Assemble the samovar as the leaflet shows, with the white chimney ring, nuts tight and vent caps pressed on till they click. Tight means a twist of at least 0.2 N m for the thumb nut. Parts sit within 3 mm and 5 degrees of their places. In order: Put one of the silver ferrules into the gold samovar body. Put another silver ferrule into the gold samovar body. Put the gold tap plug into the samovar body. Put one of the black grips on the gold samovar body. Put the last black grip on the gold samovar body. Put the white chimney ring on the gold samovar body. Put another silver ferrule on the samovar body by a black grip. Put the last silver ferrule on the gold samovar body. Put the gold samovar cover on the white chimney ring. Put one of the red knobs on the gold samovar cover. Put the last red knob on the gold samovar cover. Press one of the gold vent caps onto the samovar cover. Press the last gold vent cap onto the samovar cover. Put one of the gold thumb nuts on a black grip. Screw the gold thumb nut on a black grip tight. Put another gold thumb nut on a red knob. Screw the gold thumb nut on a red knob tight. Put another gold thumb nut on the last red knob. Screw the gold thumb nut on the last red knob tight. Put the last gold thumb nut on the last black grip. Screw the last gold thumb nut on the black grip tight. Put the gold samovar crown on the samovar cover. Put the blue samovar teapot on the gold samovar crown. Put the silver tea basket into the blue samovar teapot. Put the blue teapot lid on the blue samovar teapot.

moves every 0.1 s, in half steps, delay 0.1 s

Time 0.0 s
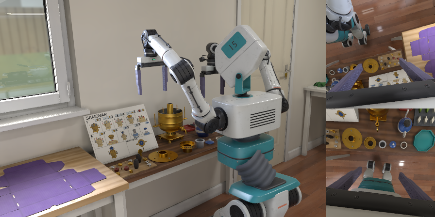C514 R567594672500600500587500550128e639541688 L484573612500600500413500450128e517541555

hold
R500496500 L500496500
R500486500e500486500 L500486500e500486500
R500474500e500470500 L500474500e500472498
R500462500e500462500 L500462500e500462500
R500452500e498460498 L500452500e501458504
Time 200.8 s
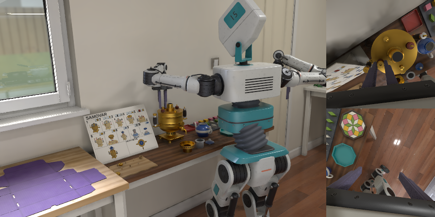C514 R675611717500600500580500439128e736577689 L494625733500600500599500516023e480561659

hold
L500502500500500500511
hold
hold
hold
L500498500500492500500
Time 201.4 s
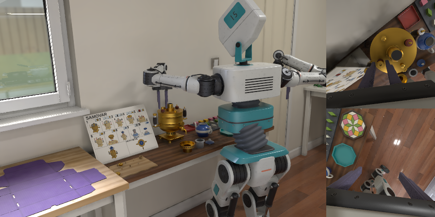C514 R675611717500600500580500439128e736577689 L494625733500600500599500515034e480562659

L500498500500456500500
L500498502500418500500
L500500500500400500500e500496498
L500500500500398500500
L500500500500398500500
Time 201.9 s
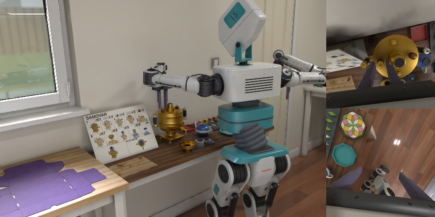C514 R675611717500600500580500439128e736577689 L494625733500600500571500570034e480561659

L500500500500398500500e500496498
L500500500500398500500
L500500500500398500500
L500502500500398500500e502492502
L500500500500398500500
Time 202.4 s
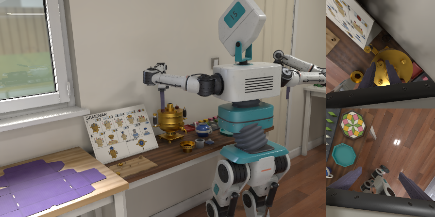C514 R675611717500600500580500439128e736577689 L494625733500600500481500598034e480560659

L500498500500398500500
L500500500500398500500
L500502500500398500500e500496500
L500500500500398500500
L500498500500398500500
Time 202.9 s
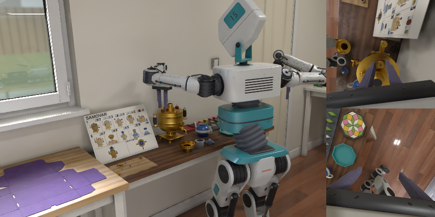C514 R675611717500600500580500439128e736577689 L494625733500600500412500548034e480560659

L500500500500398500500e502492502
L500500500500400500500
L500500500500400500500
L500500500500398500500
L500500500500398500500e502490500
